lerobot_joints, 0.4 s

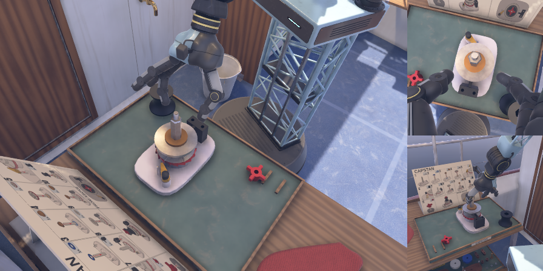R joints 8 28 38 130 90 -11 -13, 604 279 193, 38 27 -89, 55 -83 -2, 78, tips 0 -52 176, 30 119 161, 0 50 178, -30 119 161. Torso joints 585. Camera 820 709 699, -33 -51 -79, -88 47 7
{"j1.pos": 7.9, "j2.pos": 28.0, "j3.pos": 38.1, "j4.pos": 129.6, "j5.pos": 89.5, "j6.pos": -10.9, "j7.pos": -12.9, "grip.pos": 51, "thumb_x.pos": 0.0, "thumb_y.pos": -51.6, "thumb_z.pos": 175.8, "index_x.pos": 30.3, "index_y.pos": 119.3, "index_z.pos": 161.0, "middle_x.pos": 0.0, "middle_y.pos": 49.9, "middle_z.pos": 177.9, "ring_x.pos": -30.3, "ring_y.pos": 118.9, "ring_z.pos": 161.3, "t1.pos": 585.2}

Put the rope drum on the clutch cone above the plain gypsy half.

{"j1.pos": 16.8, "j2.pos": 29.3, "j3.pos": 39.6, "j4.pos": 134.3, "j5.pos": 68.1, "j6.pos": -10.0, "j7.pos": 1.4, "grip.pos": 56, "thumb_x.pos": 0.0, "thumb_y.pos": -55.5, "thumb_z.pos": 175.7, "index_x.pos": 30.3, "index_y.pos": 124.2, "index_z.pos": 157.7, "middle_x.pos": 0.0, "middle_y.pos": 52.9, "middle_z.pos": 177.8, "ring_x.pos": -30.3, "ring_y.pos": 124.3, "ring_z.pos": 156.9, "t1.pos": 584.5}
